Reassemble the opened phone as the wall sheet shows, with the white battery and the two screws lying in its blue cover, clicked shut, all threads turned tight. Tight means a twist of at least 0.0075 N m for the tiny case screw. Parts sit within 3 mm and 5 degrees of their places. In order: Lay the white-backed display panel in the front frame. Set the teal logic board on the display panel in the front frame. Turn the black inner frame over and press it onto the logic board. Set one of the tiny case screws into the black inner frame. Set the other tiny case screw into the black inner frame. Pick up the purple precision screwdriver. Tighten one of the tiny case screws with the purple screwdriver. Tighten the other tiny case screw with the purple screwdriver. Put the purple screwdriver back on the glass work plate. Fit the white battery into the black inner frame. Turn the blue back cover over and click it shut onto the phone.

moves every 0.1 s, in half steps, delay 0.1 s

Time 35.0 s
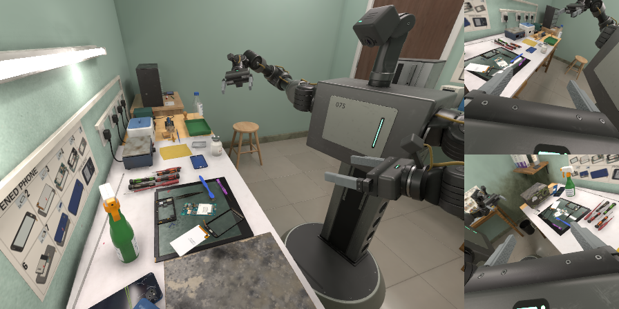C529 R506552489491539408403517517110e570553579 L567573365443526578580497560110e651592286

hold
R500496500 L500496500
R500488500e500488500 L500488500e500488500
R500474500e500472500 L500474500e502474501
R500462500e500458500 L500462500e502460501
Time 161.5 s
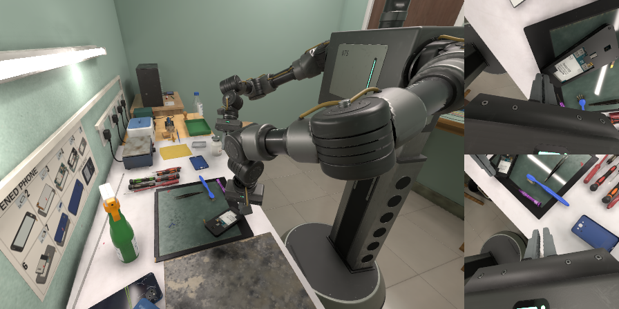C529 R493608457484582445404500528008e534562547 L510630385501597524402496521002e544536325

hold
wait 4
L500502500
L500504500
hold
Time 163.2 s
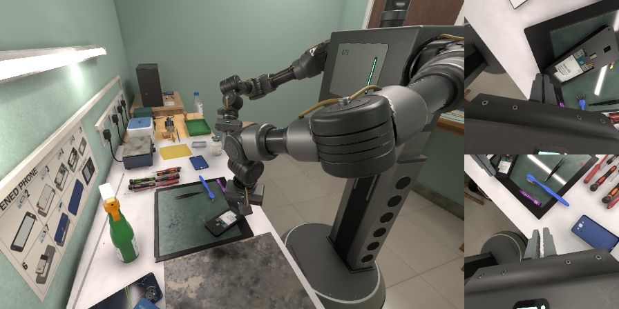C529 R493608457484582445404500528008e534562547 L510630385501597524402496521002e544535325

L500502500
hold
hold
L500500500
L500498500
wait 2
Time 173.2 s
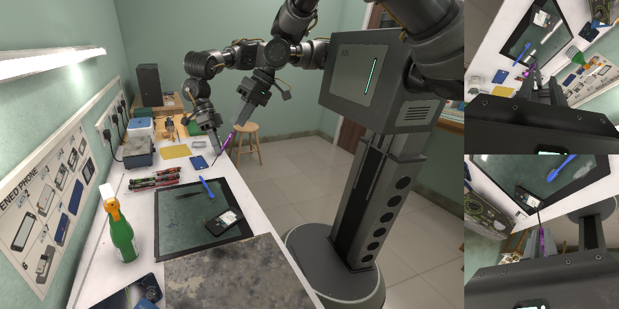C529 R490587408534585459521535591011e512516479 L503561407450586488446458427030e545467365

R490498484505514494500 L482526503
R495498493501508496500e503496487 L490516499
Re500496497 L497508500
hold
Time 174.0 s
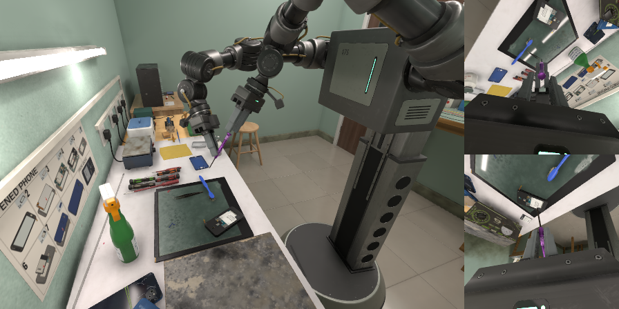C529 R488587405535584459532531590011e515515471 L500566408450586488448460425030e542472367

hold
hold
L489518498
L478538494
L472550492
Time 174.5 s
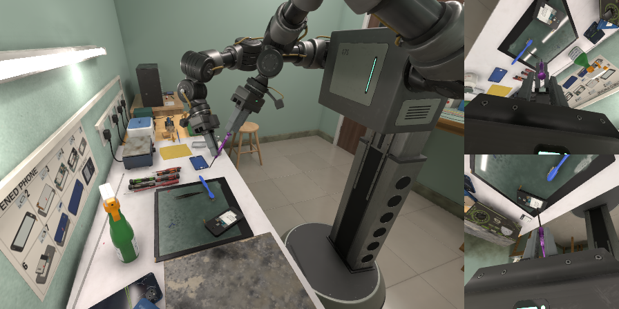C529 R488586405535584459532531590011e515515471 L499567408450586488448460425030e541473367

L472546492
L480534496
L487522497
L493512499
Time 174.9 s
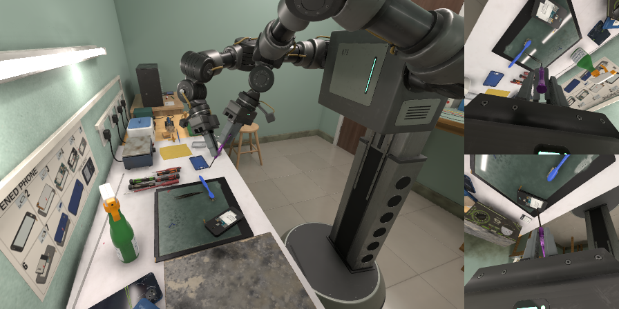C529 R488587405535584459532531590011e515515471 L494577406450586488448460424030e537481366

L497506500
hold
L500502500
L500500500500498500470
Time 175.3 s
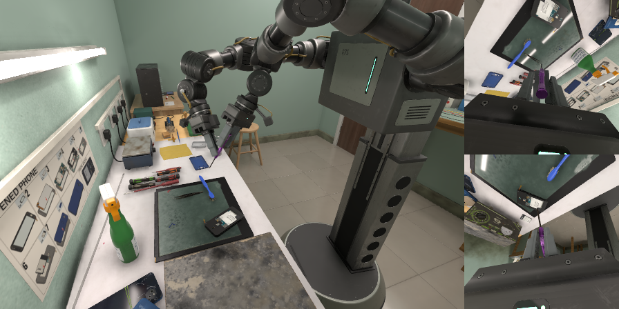C529 R488587405535584459532531590011e515515471 L493579406450586488448460425030e536483366

hold
hold
hold
hold
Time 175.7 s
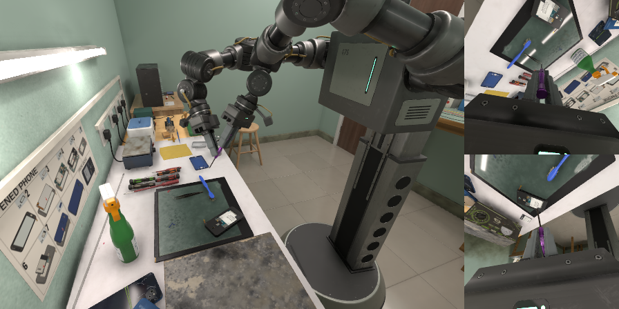C529 R488587405535584459532531590011e515515471 L493579406450586488449460424016e536483367

hold
R500500500500500500515
hold
hold
hold
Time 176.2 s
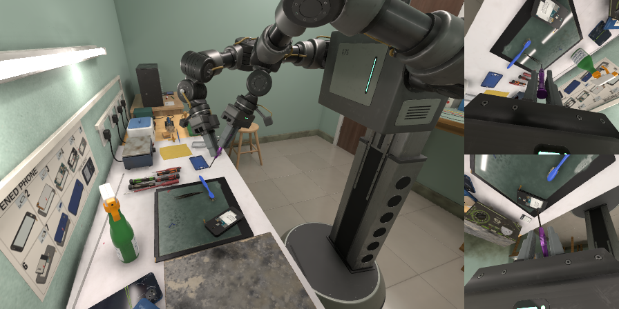C529 R488587405535584459532531590025e515515471 L492579406450586488449460424016e536483367

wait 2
R494480510
R482460524
R464458551
R450476576499500502494
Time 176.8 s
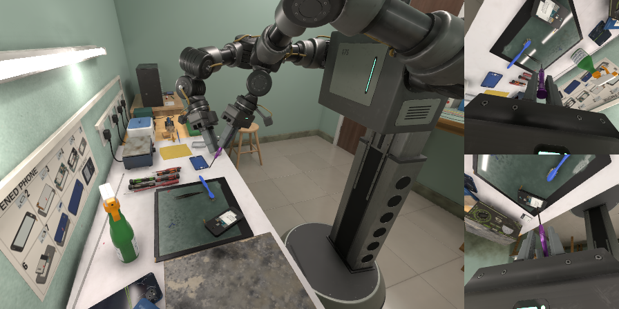C529 R486583407535584459532531590026e515512471 L492579406450586488449460424016e536483367

R440498596499496504500
R442518601495490509500 L500502500
R475524568489482519494 L507514492501498498500
R510516535484472531500 L513524482504494495500
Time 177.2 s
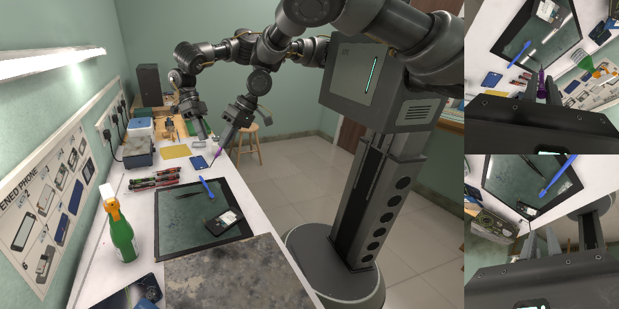C529 R475581425533585459528533590020e513510478 L493579406450586488449460424016e536483367

R527504505480466538495 L522534471507486485500e498518472
R533504492477462541500e497512614 L531540458512476476500e498522459
R534510482476462543500 L536548446518466470500
R531514477476462543500 L538552441519462466500
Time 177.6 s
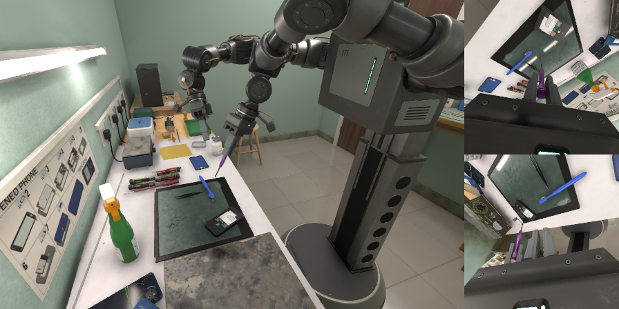C529 R479584429522586453497548587008e510513503 L497585401460591488453468417016e536487361

R525522471477462541500 L538552443520462465500
R523526467476460543500 L539550446519464466500
R519528463476460543500 L533544452516468469500
R517532459475462542500 L528536461512472474500
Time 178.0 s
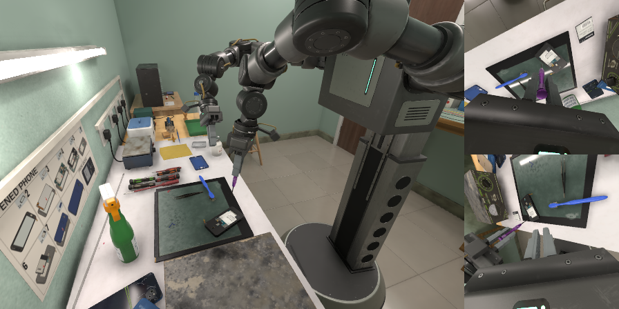C529 R484588423510582444458555572008e511517514 L504596389485599494472490404016e536496346

R512534455476462540500 L519532475509480484500
R509540453477462541500 L510534488505490491500e500522487
R505544446476462543500 L504526495
R504546440476462543500 L500514500
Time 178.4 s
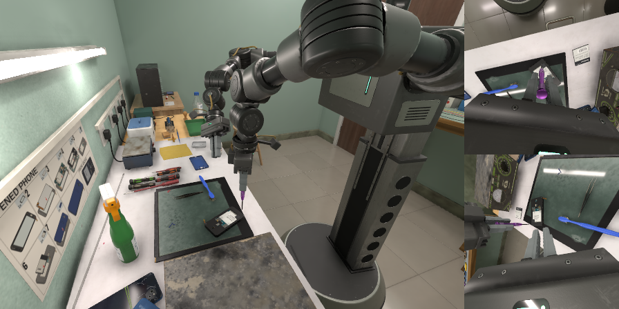C529 R487595414504574432425547547008e511526515 L509604383500600500486500401016e537503339

R500550436476462543500 L500504500
R496554431476462543500
R493562425476462543500
R489564421477462541500
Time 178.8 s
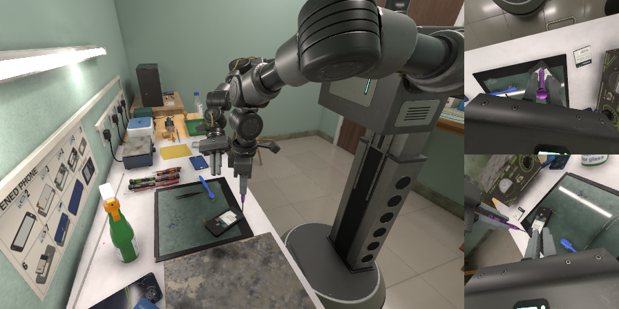C529 R487606401503562422405526516008e512537507 L509606383500600500486500401016e537504339

R490564420481468534500 L500500500
R496560419486478525500
R501552429493488515500
R503540444
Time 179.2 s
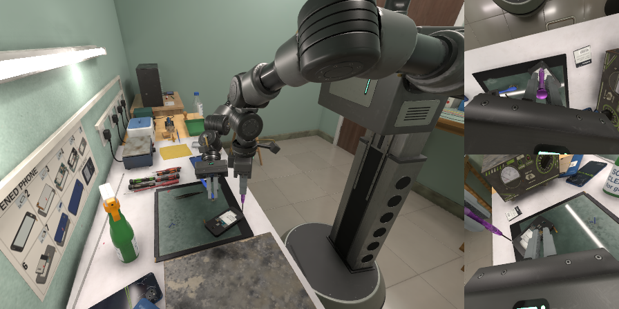C529 R485619384508552415400502492008e516550487 L509606383500600500486500401016e537504339

R503526463
R503516479
hold
hold
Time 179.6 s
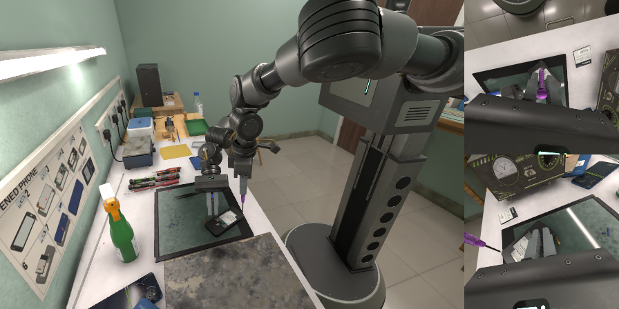C529 R486625376509552415401500490008e521556475 L509606383500600500486500401016e537504339

R500500500
hold
hold
hold
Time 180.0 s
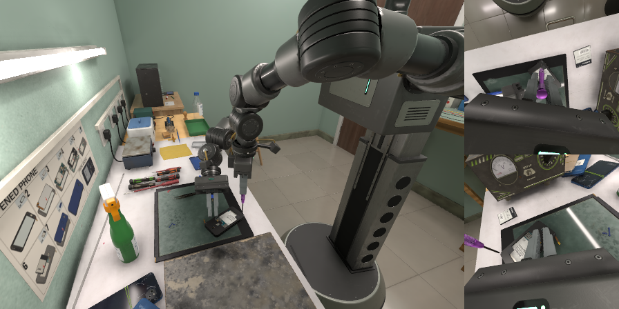C529 R485625375508552415400500490008e522556474 L509606383500600500486500401016e537504339

R500508500 L503504500
R498514499 L505510497
R498518499
R498514499 L501506498
R500510500 L500504500
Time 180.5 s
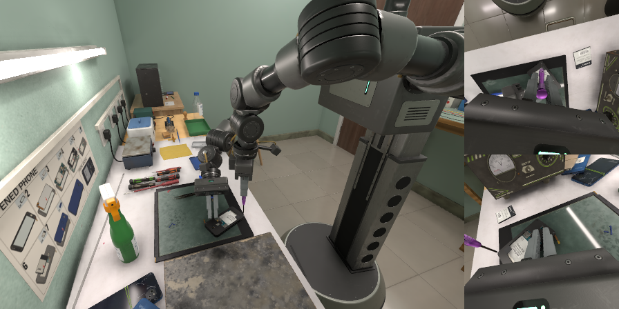C529 R485628375508552415400500490008e523558472 L509607382500600500486500401016e537505338

R500506500 L502506501500506500500
R502506501 L500504500500542500500
R502506501 L498502499500584500500
L498502499500606500500e498478514
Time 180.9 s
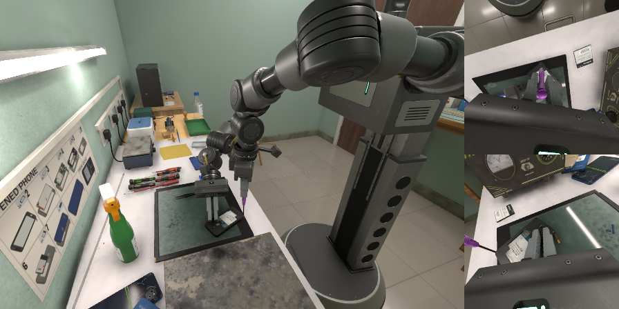C529 R485629375508551415401500490008e524559471 L510608382500600500475500403016e537505339

L498502499500610500500e499484510
L498502499500610500500
L497502500500608500500e499498504
L497502500500608500500e500504497
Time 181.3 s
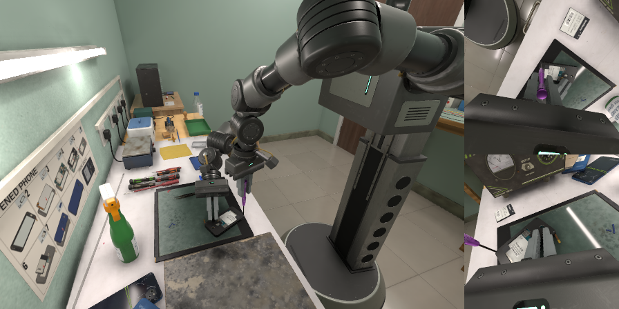C529 R485629375508551414400500490008e524560471 L509608382500600500415500448016e537502340

L497502500500610500500
L497502500500610500500e500506497
L497502500499610502500
L497502500500608500500e499504502
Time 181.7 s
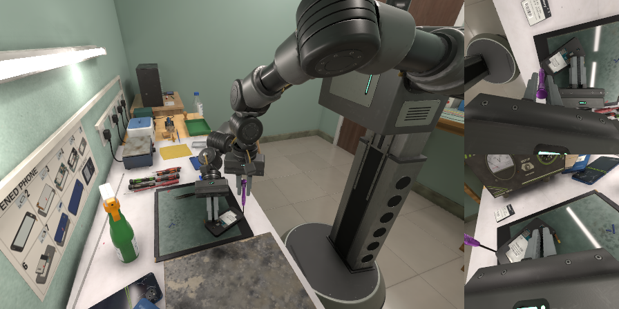C529 R485629375508551415400500490008e524559471 L509608382500600500403500524016e537502341

L497502500502608501500
L499502502502608501500e500500500
L499502502502608501500e501502496
L499502502500608500500
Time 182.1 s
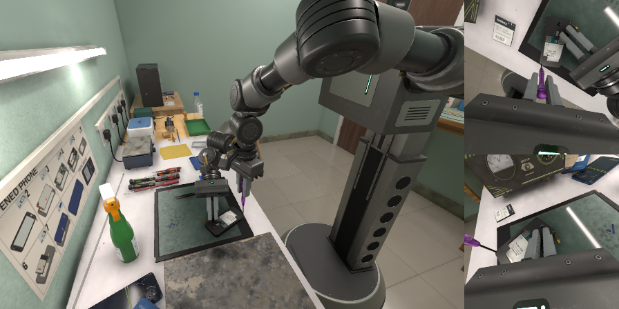C529 R485629375508551415400500490008e524559471 L509608382500600500440500580016e536502341

L499502502500602500500e499506502
L499502502500566500500
hold
hold
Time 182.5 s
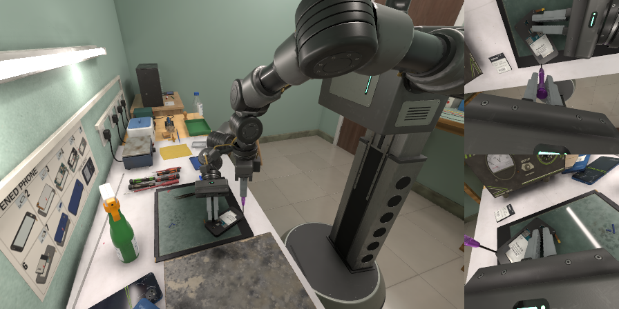C529 R485629375508551414400500490008e524559471 L509608383500600500511500599016e536502341

L497502500500500500500
hold
hold
L501498498
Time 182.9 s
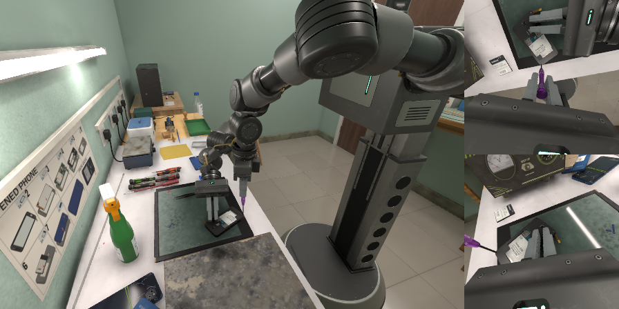C529 R485629375508551415400500490008e524559471 L509608383500600500513500599016e536502341

L501494498500492500500
L501494498500450500500
L500498500500404500500
L500502497500380500500
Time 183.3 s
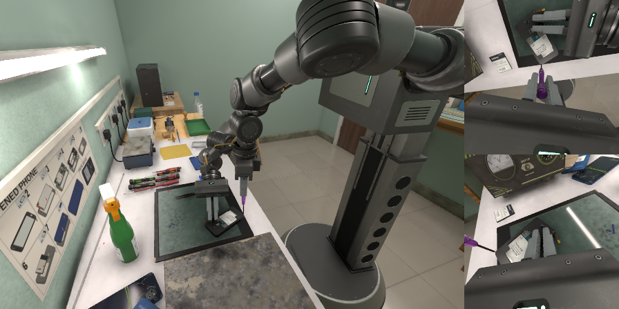C529 R485629375508551414400500490008e524559471 L509607383500600500500500600016e537502340

L500500497500376500500
L500500497500376500500
L500500500500376500500
L500500500500374500500e501520496
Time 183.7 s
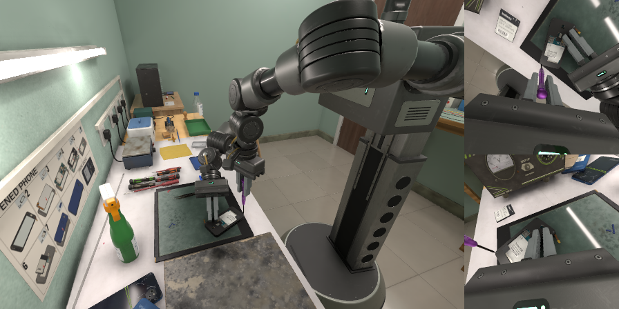C529 R485629375508551414400500490008e524559471 L509607382500600500423500564016e537509337

L500500500500376500500
L500500500500376500500
L501500498500374500500e500506500
L501502498500374500500e499498504
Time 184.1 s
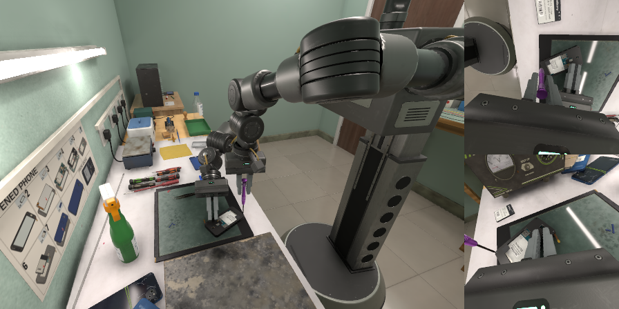C529 R485629375508551414400500490008e524560472 L509607382500600500402500480016e538513335

L500500500500376500500e499494504
L502502501501374498500e500498500
L500502500500382500500
L500506500500426500500
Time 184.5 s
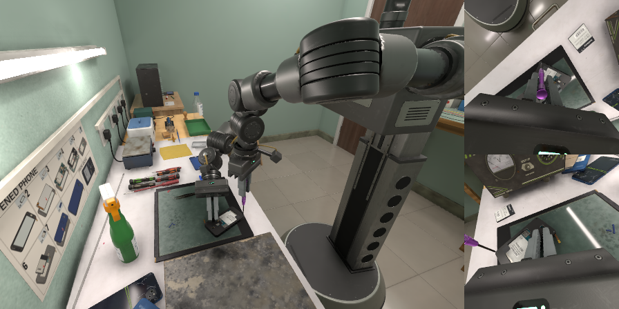C529 R485629375508551414400500490008e524559471 L510607382500600500455500411016e537513335

L500508500500478500500
L498504499500544500500
L498504499500594500500e499482504
L498504499500620500500
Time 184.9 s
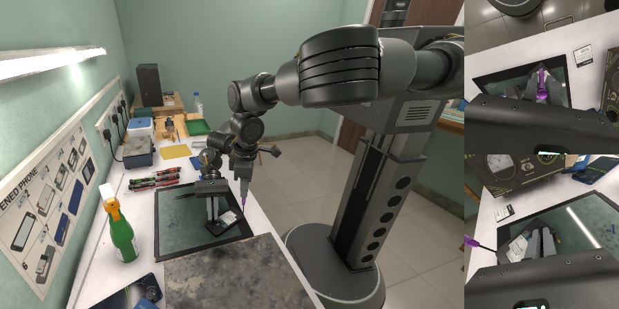C529 R485629375508551415400500490008e525559471 L510608382500600500474500403016e537514335

L498504499500626500500
L498504499500626500500
L497504500500626500500
L497504500499628502500
